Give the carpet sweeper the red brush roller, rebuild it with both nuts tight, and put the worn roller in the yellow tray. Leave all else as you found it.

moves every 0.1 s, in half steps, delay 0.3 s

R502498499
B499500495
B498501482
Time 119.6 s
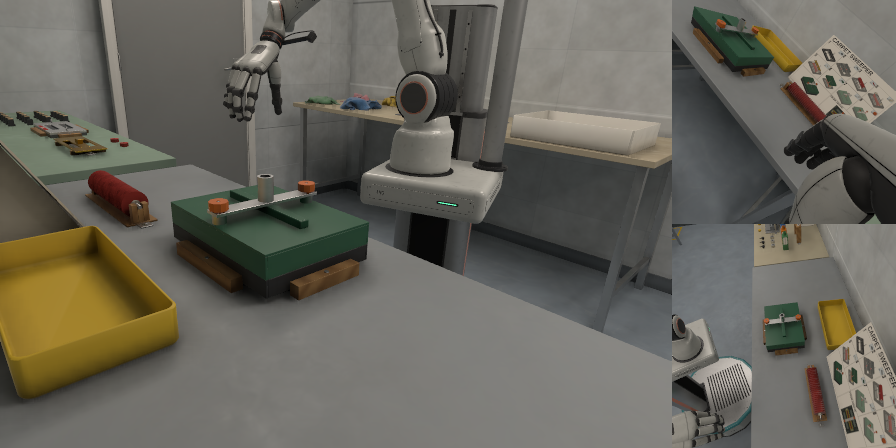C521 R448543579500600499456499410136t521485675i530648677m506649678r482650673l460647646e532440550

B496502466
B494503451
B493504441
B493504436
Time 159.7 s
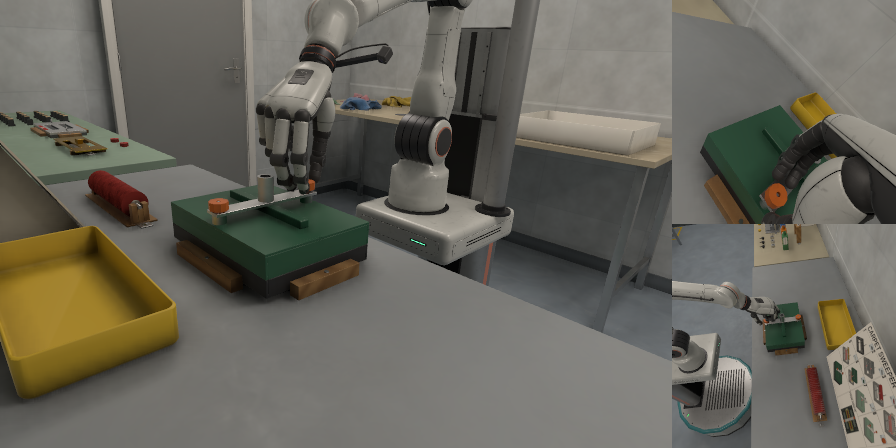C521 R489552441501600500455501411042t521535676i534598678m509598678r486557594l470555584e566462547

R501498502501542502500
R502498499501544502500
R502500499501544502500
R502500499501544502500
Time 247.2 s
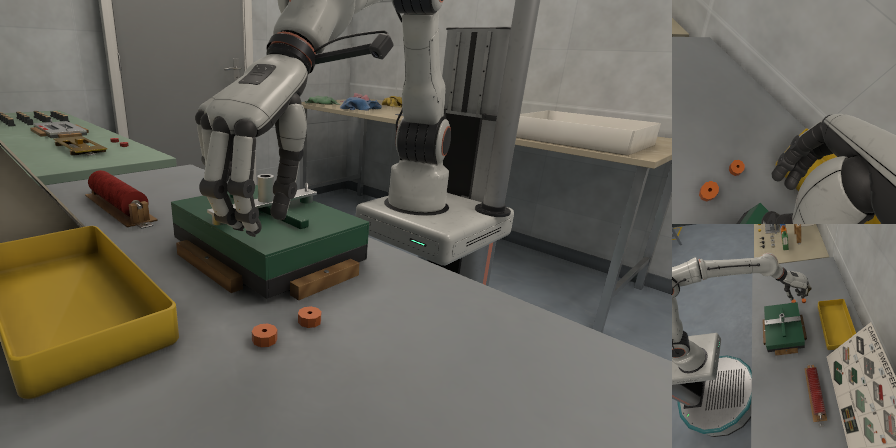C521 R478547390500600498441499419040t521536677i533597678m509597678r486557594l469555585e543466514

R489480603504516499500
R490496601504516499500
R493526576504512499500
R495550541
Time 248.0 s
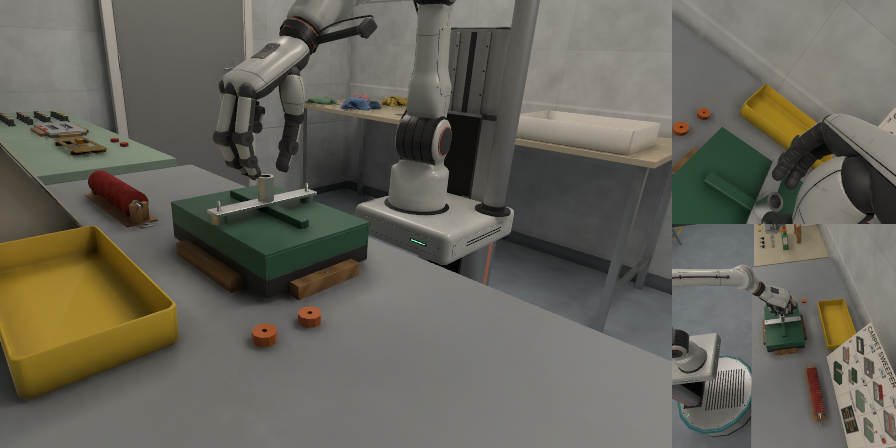C521 R474545426501600499427500432040t521536677i533597678m509597678r486557594l469555585e554461535

R501498502
hold
hold
hold
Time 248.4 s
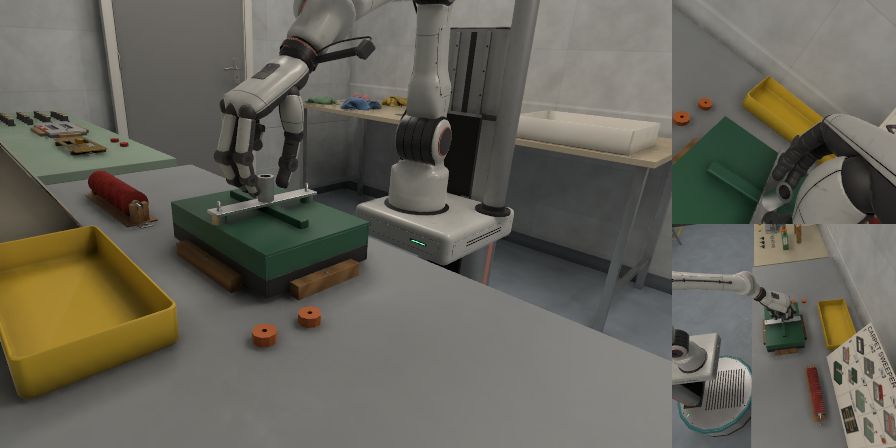C521 R474550426500600500427500432040t521536677i533597678m509597678r486557594l469555585e554461534

Rt500505500i500494500m500496500
Rm500495500
Rt500505500i500493499m500495500
Rt500504500i500493499m500495500
Rt500504500m500495500
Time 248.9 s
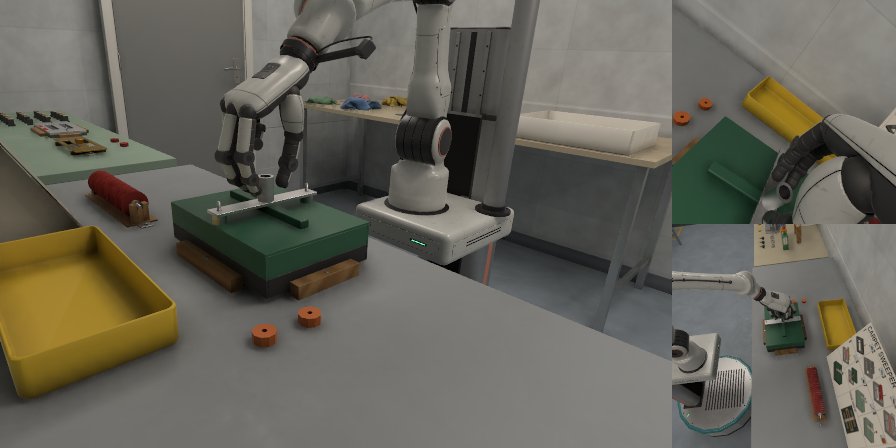C521 R474550426500600500427500432035t521539677i533594679m509595678r486557594l469555585e554461534

Rt500504500i500496500m500495500
Rt500504500i500502500m500495500
Rt500504500m500499500
Rt500502499i500498499m500499499
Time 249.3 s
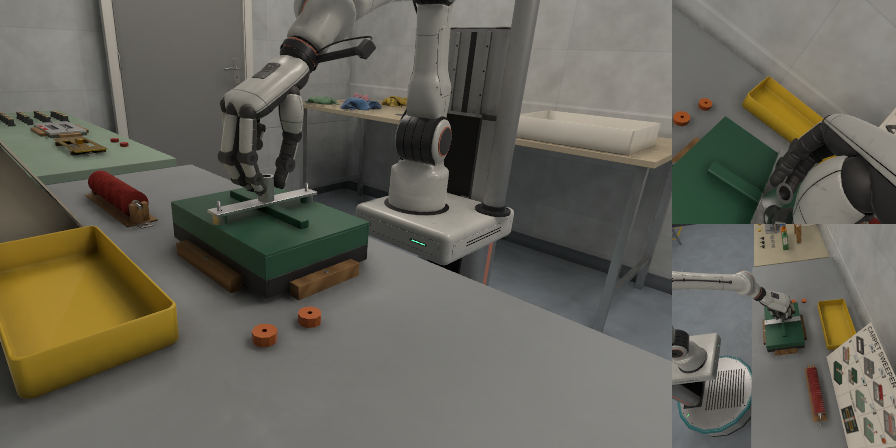C521 R474550426500600500427500432022t522544677i534587678m509588678r486557594l469555585e554461534

Rt500508497i499494499m500495498r500500497l501501497
Rt501512496i499492498m499493497r500500496l501501496
Ri499494499r500500496
R500492503r500500496l501501496
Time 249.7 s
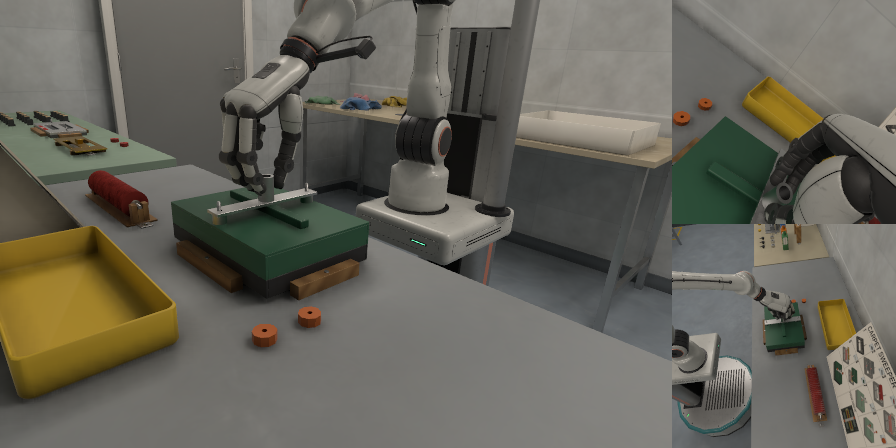C521 R474550426500600500427500432019t522546676i534586677m509587678r486557593l470556584e554461534

R500476503m500495498r500500496
R500458503r500501496l501501497
R501444502r500501496l500501497
R501446502t500512497i499493498m500494498r500501496l500501497
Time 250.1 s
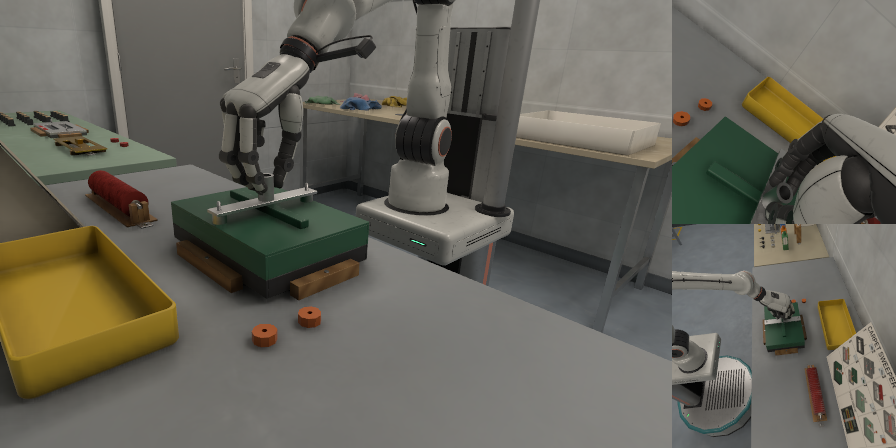C521 R474549426500600500427500432017t522547676i534586678m508586677r486557588l470557579e554461534

R501468502502500499500t501514496m500493497r499501496l500501497
Rt501516495i498492497m500492497r499501497l500501497
Rr499501497
R498498501r500502498
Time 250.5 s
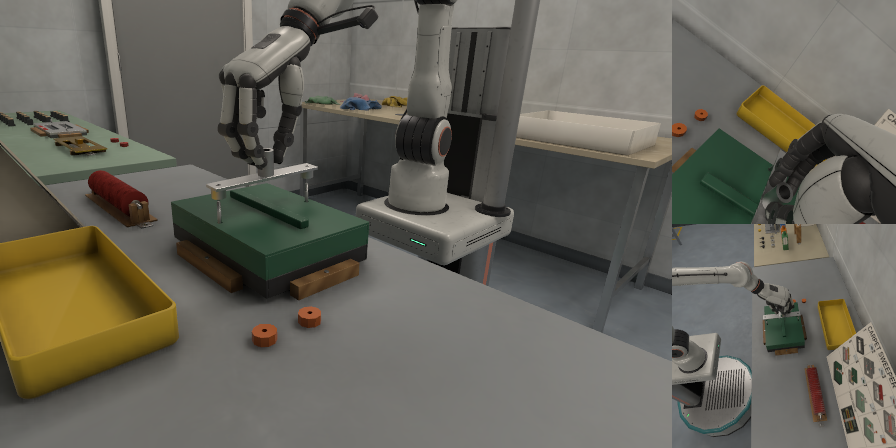C521 R474539426500600500427500432016t522548676i534585678m508586678r486558583l470558575e555461536

R490496516l500500499
R469492554498500501500
R452492584
R445496597497502500500
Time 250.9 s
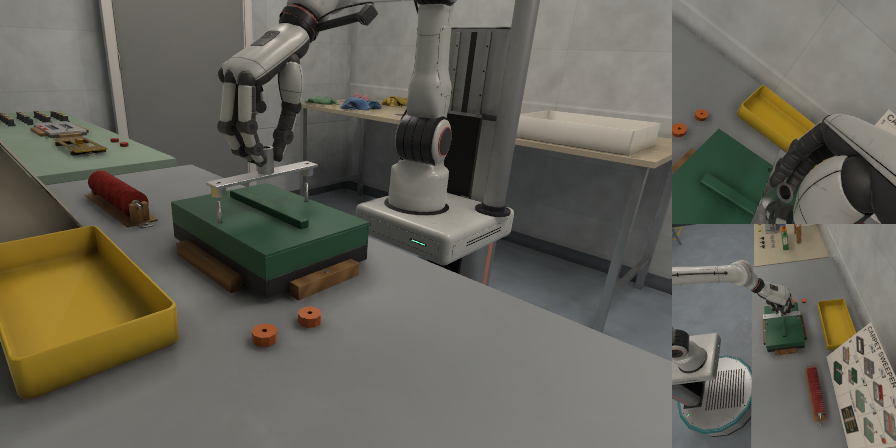C521 R473539427501600500427501432016t522548676i533586678m509585678r486560580l469559572e555461536

R444508596497502500500
R444518593498502501500
R447530590
R452548584501502502500
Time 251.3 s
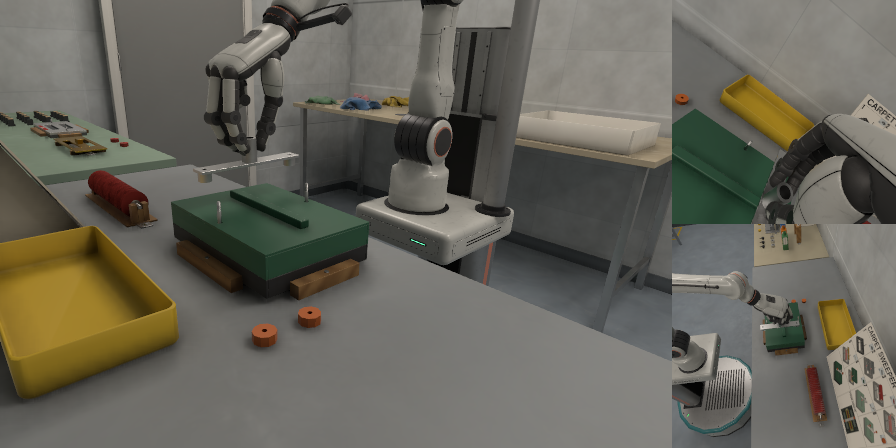C521 R463538444501600498426499432016t522548676i533586678m509585678r486560580l469559572e559461540

R457564574
R464576561501502502500
R474580547
R484578531
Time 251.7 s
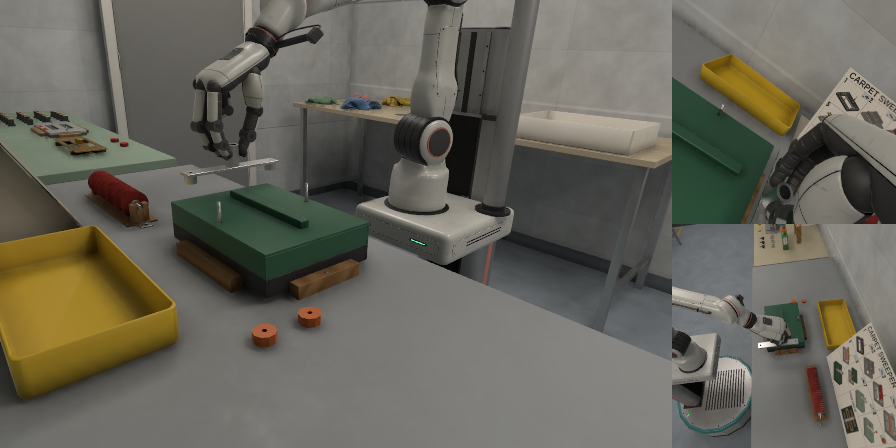C521 R452547462500600497426498433016t522548676i533586678m509585678r486560580l469559572e562462540

R493564514
R498546504
R501526502
hold
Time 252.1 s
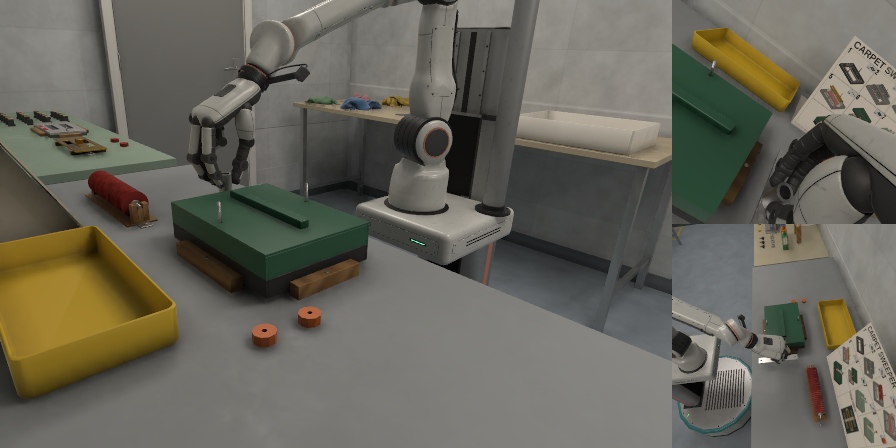C521 R446564471500600497426498433016t522548676i533586678m509585678r486560580l469559572e557461537

hold
hold
hold
hold
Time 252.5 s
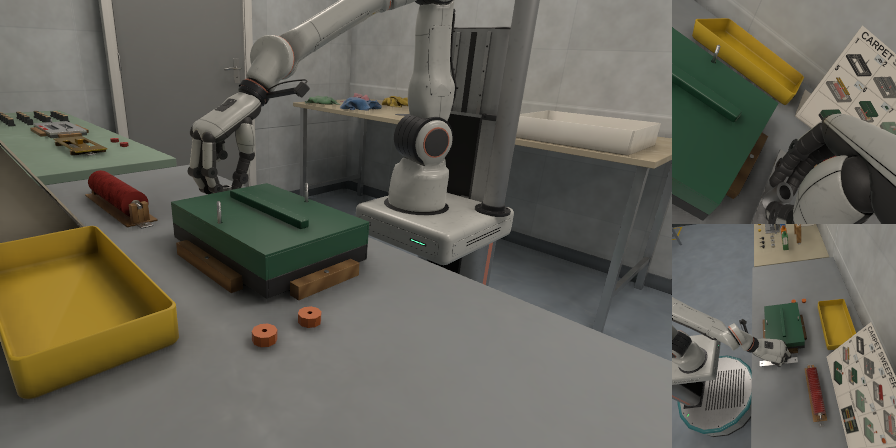C521 R446569471499600497425498433016t522548676i533586678m509585678r486560580l469559572e554461536

R502500499t500515496i499491498r499501499
R500500497
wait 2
Rt500514496i499493498m500494498
Rt500506498i499497499m500498499
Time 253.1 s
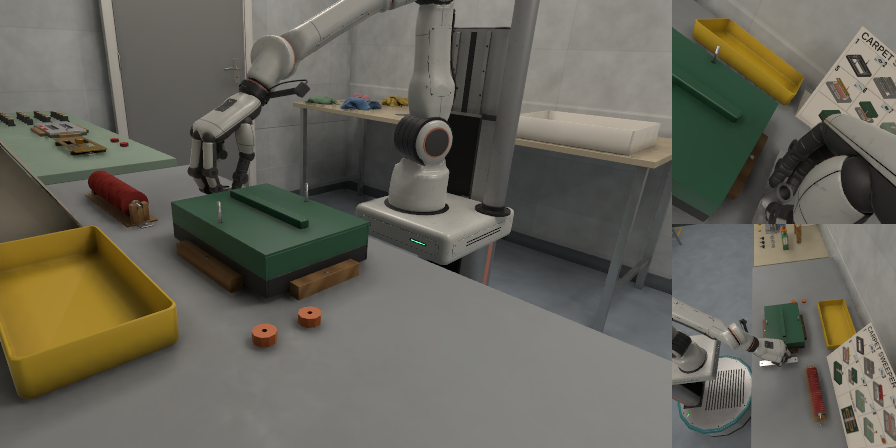C521 R446569471499600497425498433017t521547676i534585678m509586678r485561579l469559572e554461536

Rt500499500i500501500m500501500
Rt500499500
Rt500498500i500502500m500502500
Rt500498500i500502500m500502500
R500500500498500501500t500496500i500505500m500504500r500500501l500500501
Rt500494500i500507500m500506500r500499502l500499502
Rt500496500r500497509l501497507
Rr500498506l501498505
R501498502r501496506l501498507
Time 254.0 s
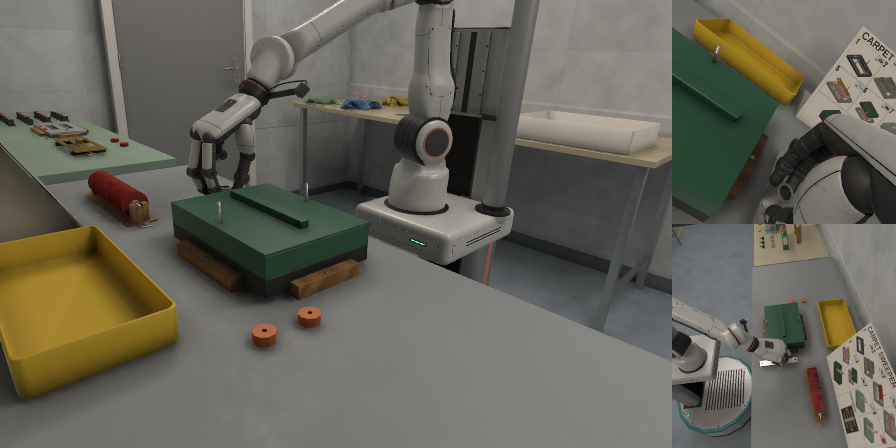C521 R446569471499600497425497433024t521543676i534589678m509589678r485561579l468559572e554461536

R503472500t500499500r501498505l501499506
R505442496l501499505
R514424476r500500503
R529428453502498499500r499501502
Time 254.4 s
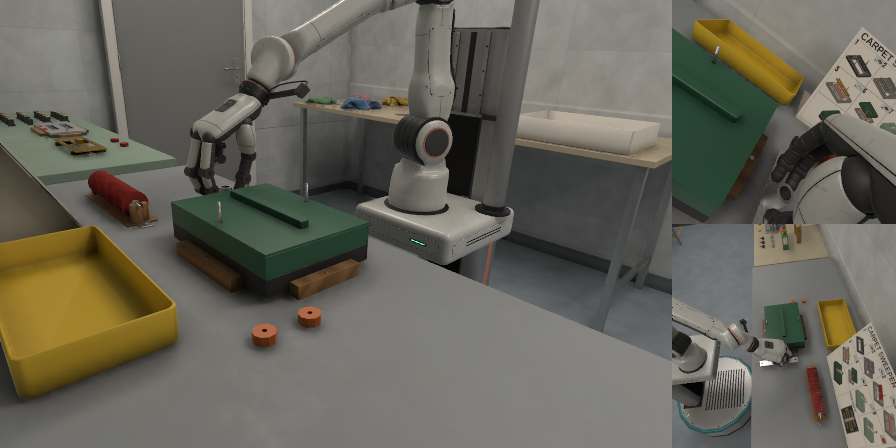C521 R446569471499600497425497433033t521539676i534594678m509594678r486557587l469556579e554461536

R539444434r499501502
R544460422502498499500
R548472416502498499500
R549480415
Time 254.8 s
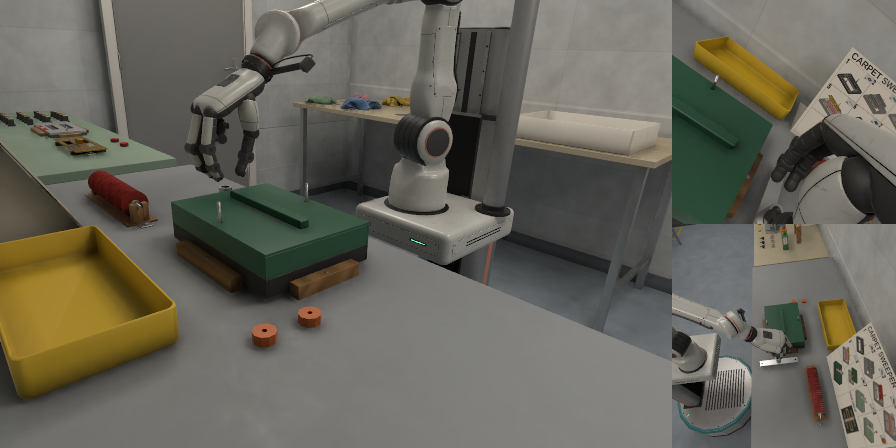C521 R449555466499600497426497433034t521539676i534594678m509594678r486556592l470555584e560461539

R551488414500498497500
R551496417
R549508415500498497500
R547518419
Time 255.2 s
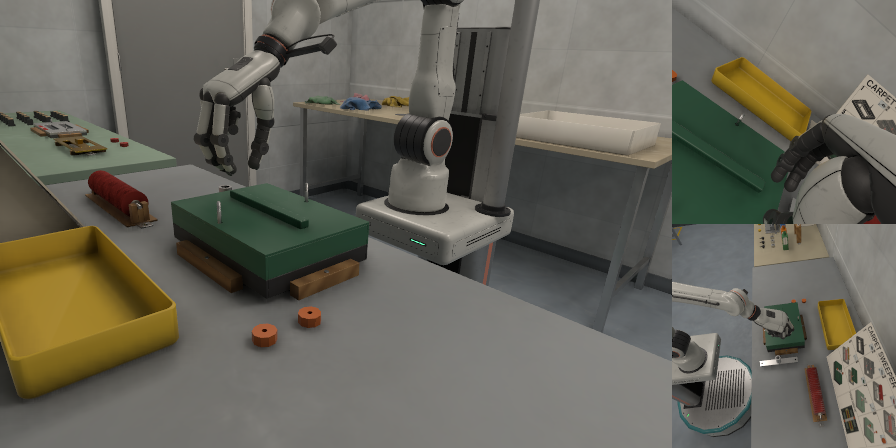C521 R460548448499600499426498433034t521539676i534594678m509594678r486557593l469555584e559461539

R534534444
R518546472
R508544491
R503532500
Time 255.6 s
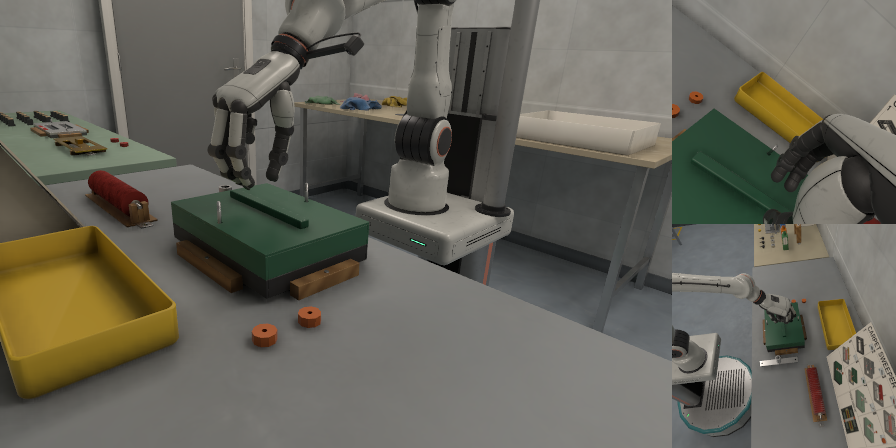C521 R471550429500600501427501432034t521539676i534594678m509594678r486557593l469555584e554461534

R500516503
hold
hold
Rt501503500i500496500m500496500
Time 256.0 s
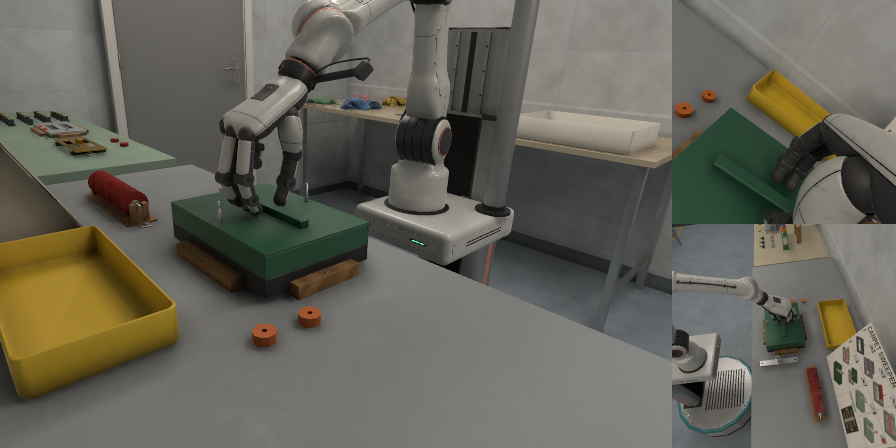C521 R473559425501600500427501432034t521539676i534594678m509594678r486557593l469555584e552462531

Rt501504500i500495500m500495500
Ri500495500m500495500
Rt500504500i500495500m500495500
Rt500504500i500495500m500495500
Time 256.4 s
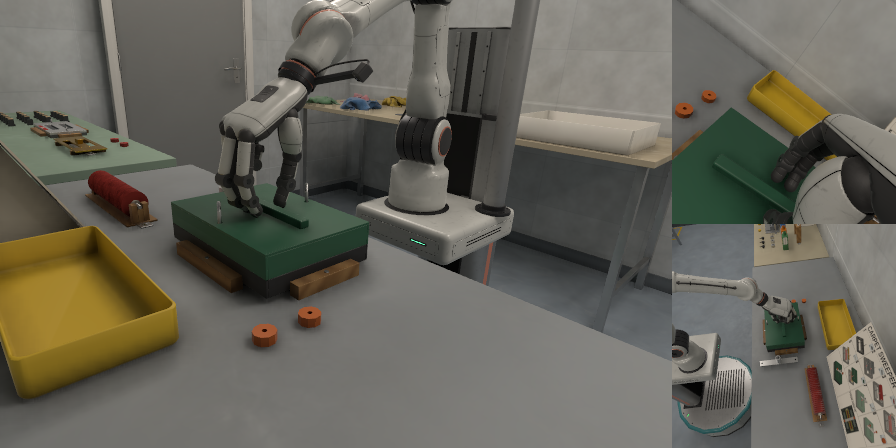C521 R473559425501600500427500432033t521539676i534593678m509593678r486557593l469555584e552462531

Rt500504500i500494500m500495500
Rt500505500i500494500m500495500
Rt500506500i500494500m501500500
Rt500505500i499500500
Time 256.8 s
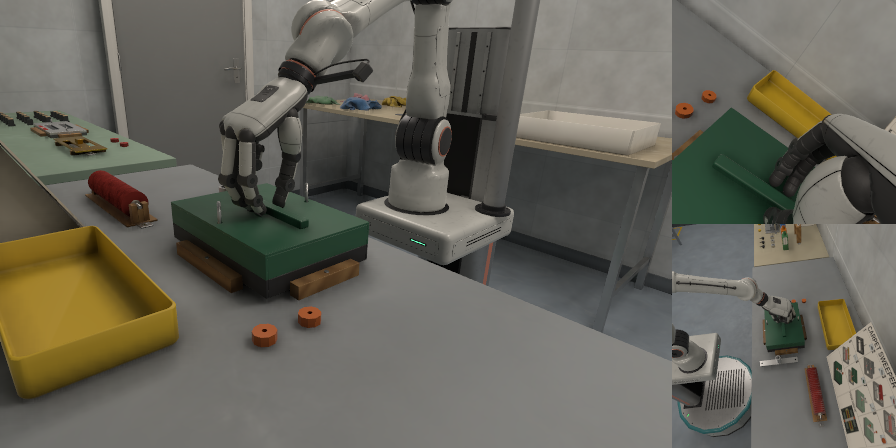C521 R473558425501600500427500432022t521542677i534585678m509585678r486557593l469555584e552462531

Rt500501500i499498500m500499500
Rt501510497i498493498m499494498r500501499l501500499
Rt502521493i498487495m499489495r500501496l501501497
Rt504531488i497482493m499485493r500500496l501501496
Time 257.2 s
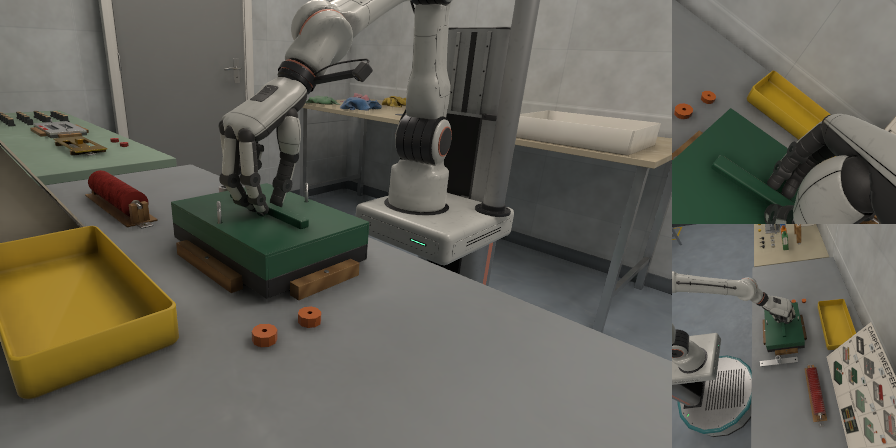C521 R473558425501600499427500432016t521546677i534583679m509584678r486557593l469555584e552462531

Rr500500496l501501496
R501500504t503530489r500500496l501501497
R501490504r500501496l501501497
R501474504r500501496l500501497
R498454501
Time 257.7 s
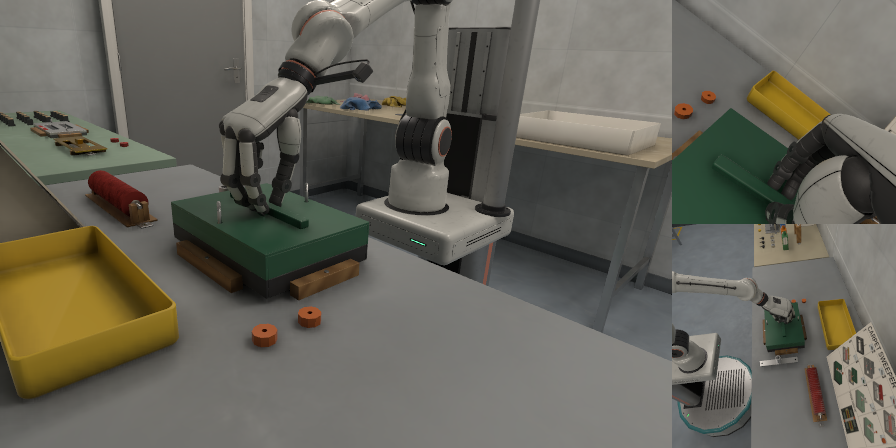C521 R473559425501600499427500432012t521548676i534581678m509581677r486557589l470557580e552462531

R500440503r500501496l500501497
R500438503
R500438503r500501497l500501497
R500440500r499502498
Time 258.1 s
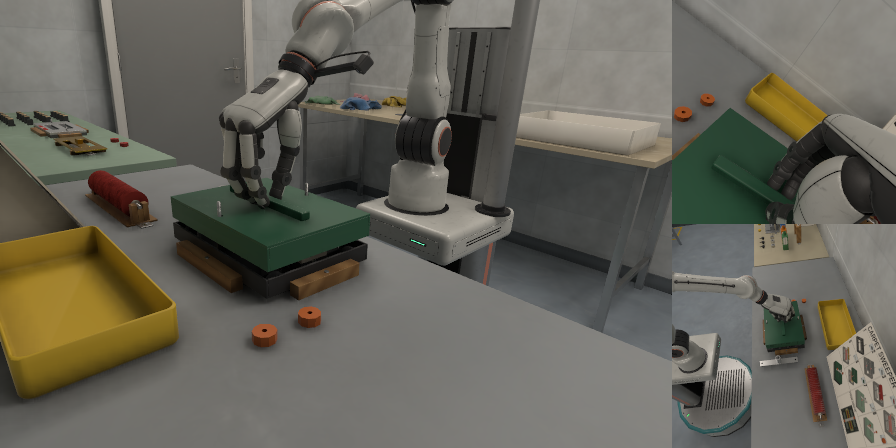C521 R473554425501600499427500432012t521548676i534580678m509581677r486558584l470558576e553462532

R500448500
R501472502
hold
hold
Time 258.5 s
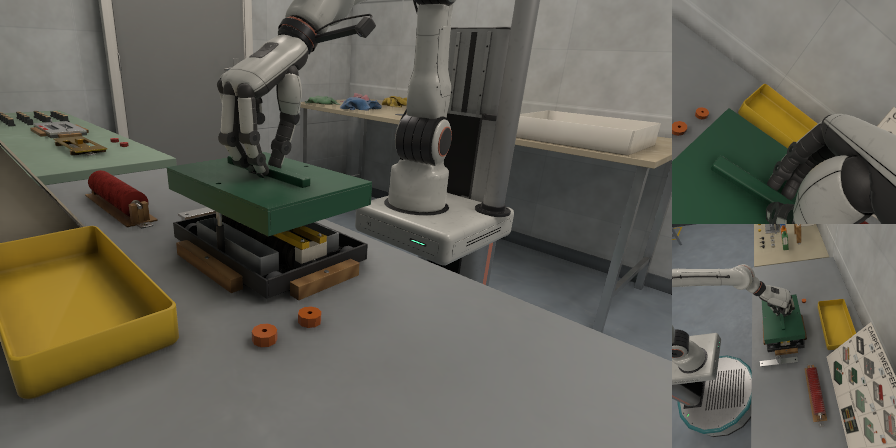C521 R473541425501600499427500432012t521548676i534580678m509581678r486559580l469559573e555461535

hold
hold
R500496503
R498496504
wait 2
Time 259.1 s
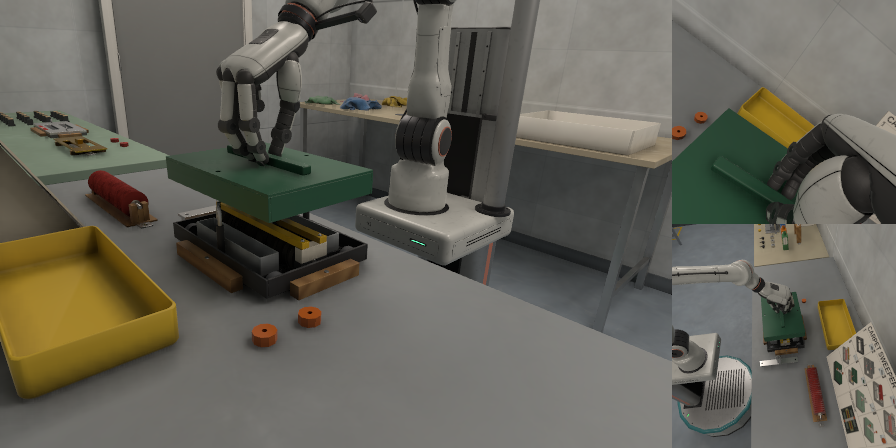C521 R473538425501600500427500432012t521548676i534580678m509581678r486560580l469559573e555461535

R524480470
R549464436
R560466419
R560480419
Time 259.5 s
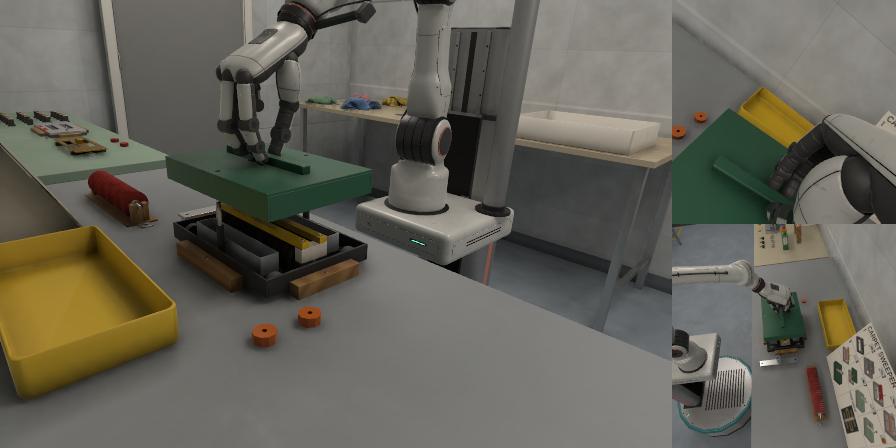C521 R474538425501600500427500432012t521548676i534580678m509581678r486560580l469559573e555461535

R560492419500500500500
R560498419
R559508420
R559518420499500498500
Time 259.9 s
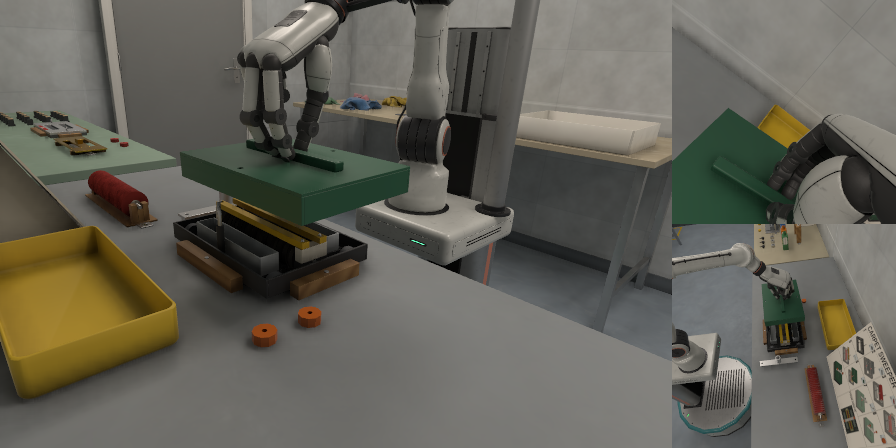C521 R487532407500600500427500432012t521548676i534580678m509581678r485560580l469559573e552462528

R558524423
R558526423
R557528424
R557528424
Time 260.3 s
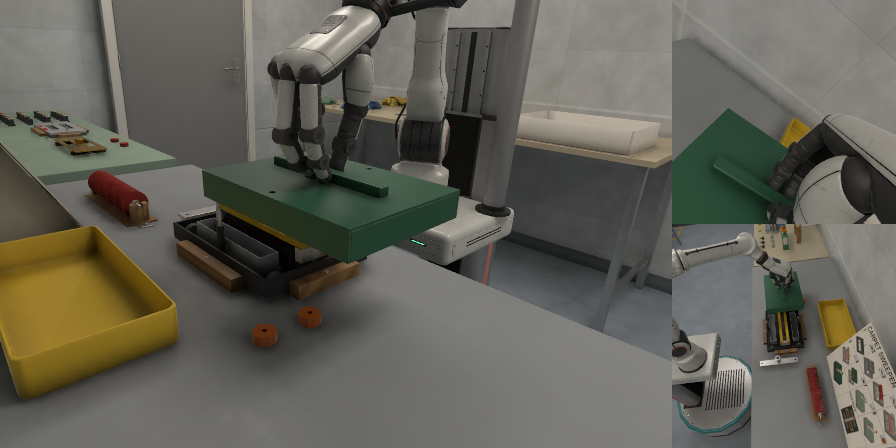C521 R500536389501600501426501433012t521548676i534580678m509581678r485560580l469559573e550464516

R557528424
R557528424497500500500
R557528424
R556526423
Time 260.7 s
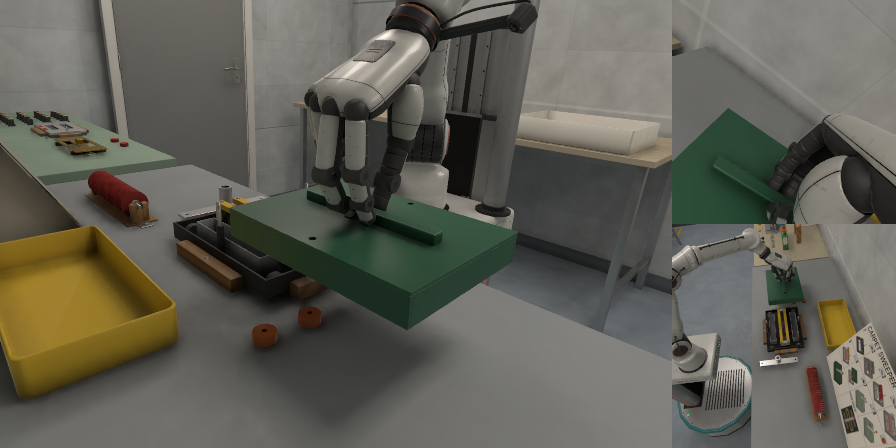C521 R512543372501600501426501433012t521548676i534580678m509581678r485560580l469559573e550469502

R556526423
R557530424499502498500
R554536430
R546542439
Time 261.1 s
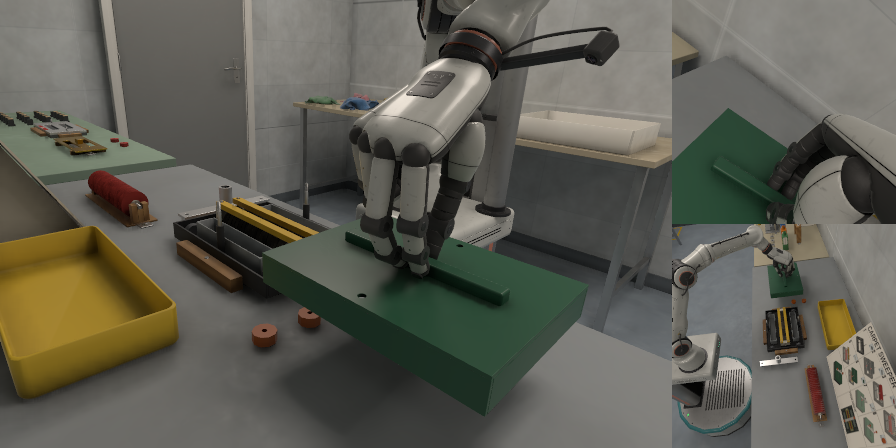C521 R527551352501600501426501433012t521548676i534580678m509581678r485560580l469559573e553481481

R531550459
R514552483
R505538496
R501522502
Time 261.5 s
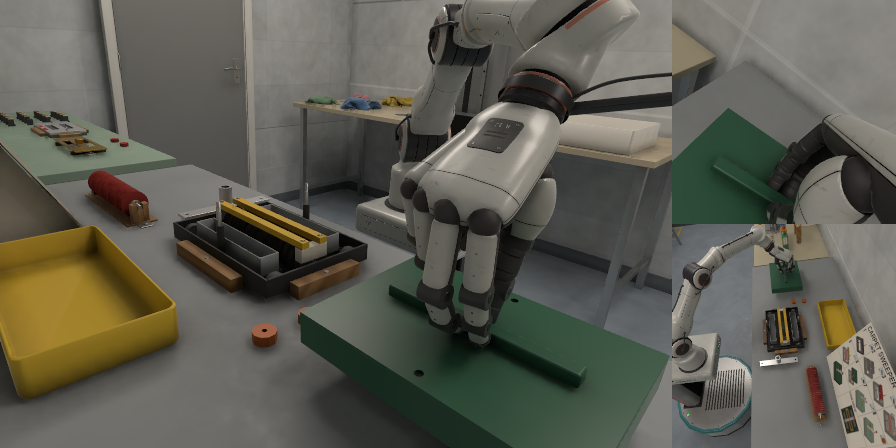C521 R536560339501600502425502434012t521548676i534580678m509581678r485560580l469559573e556492470

R498508504
R498500504
hold
R500500503500500500500
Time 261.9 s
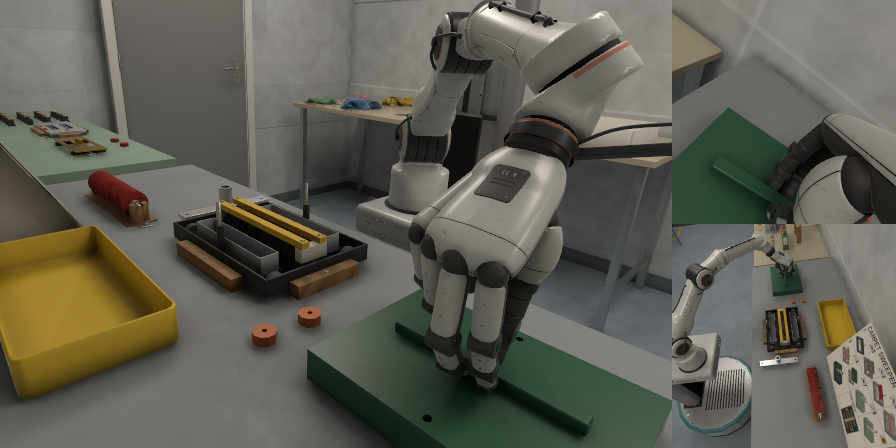C521 R538568338501600501425501433012t521547676i534580678m509581678r485560580l469559573e556495467

hold
R500502503t503523492i497488495m499490495r500501499
Rt501508498i499496499m500496499
Rt500499500i500501500m500501500r500499500
Rt500499500i500502500r500499500
Rt500499500i500502500m500502500
Rt500498500i500503500m500502500
Rt500495500i500508500m500507500r500500502l500499502
Rt501490500i500515500m500510500r500499502
